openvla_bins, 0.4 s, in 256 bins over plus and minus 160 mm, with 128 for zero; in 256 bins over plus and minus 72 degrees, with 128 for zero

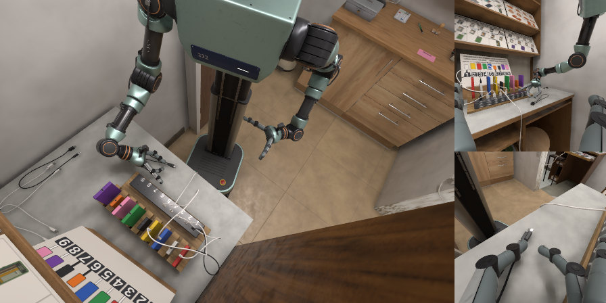R -297 54 983, 70 30 65, 18 81 -56, 57, tips 0 -13 146, 12 104 128, -12 20 147. L 103 -66 937, -91 11 -40, -29 -86 42, 126, tips 0 96 132, 12 -103 128, -12 -103 128. Base. Camera 1848, 12 -42 -90

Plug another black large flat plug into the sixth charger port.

143 127 136 126 132 126 116 128 128 128 128 128 128 128 128 128 128 128 128 128 128 128 255 128 128 128 128 128 128 128 128 128 128 128 128
